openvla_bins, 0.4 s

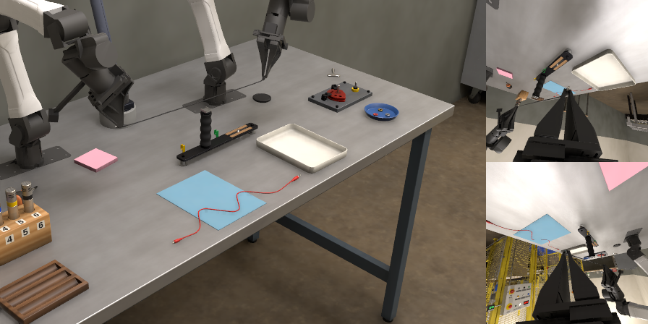R -283 -89 1676, 56 57 60, -41 -44 80, 6. L 60 -239 2000, -24 97 -10, 96 22 -16, 6. Camera 937, 4 -87 -50

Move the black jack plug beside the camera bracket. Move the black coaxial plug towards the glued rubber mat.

118 170 168 128 128 126 0 117 158 165 120 135 136 0
